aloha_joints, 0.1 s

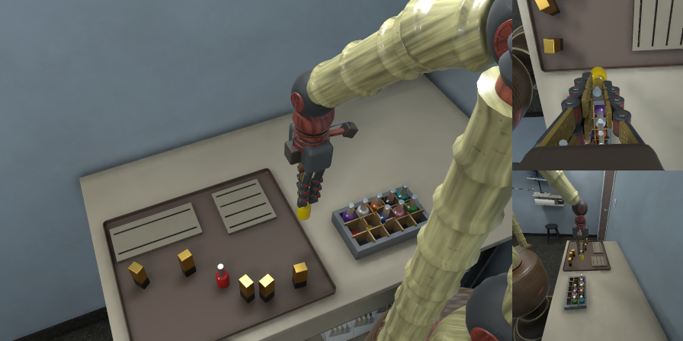R joints -35 -4 33 109 1 41 -77, 390 258 202, 0 2 -100, 93 36 0, 13. Torso joints 254. Base. Camera -234 344 1011, 65 2 -76, -1 -100 -3
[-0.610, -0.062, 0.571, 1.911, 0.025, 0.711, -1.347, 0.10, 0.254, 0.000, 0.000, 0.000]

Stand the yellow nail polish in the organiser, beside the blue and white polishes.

[-0.497, -0.104, 0.582, 1.961, 0.010, 0.697, -1.448, 0.06, 0.254, 0.000, 0.000, 0.000]
